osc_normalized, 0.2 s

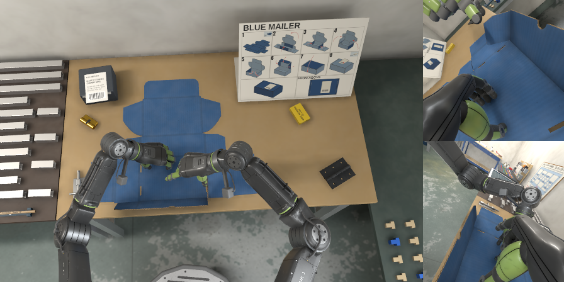R 469 18 133, -14 24 -96, 1 97 24, 72, tips 15 -12 123, 16 106 124, 6 43 75, -10 40 70, -22 38 64. L 543 130 17, 2 0 -100, -13 99 0, 48, tips 15 -15 124, 21 -78 125, 4 -79 125, -12 -79 122, -27 -81 109. Base. Camera 176 -85 1290, 35 3 -94, 8 -100 0

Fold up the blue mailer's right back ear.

[0.043, -0.021, -0.023, 0.001, -0.017, 0.000, -0.18, 0.001, 0.089, 0.005, -0.006, -0.101, 0.007, 0.000, 0.000, 0.000, -0.002, -0.002, -0.019, 0.004, 0.002, -0.022, 0.000, 0.000, 0.000, 0.000, 0.000, 0.000, 0.01, 0.000, 0.000, 0.000, 0.000, 0.000, 0.000, 0.000, 0.000, 0.000, 0.000, 0.000, 0.000, 0.000, 0.000, 0.000, 0.000, 0.000, 0.000]
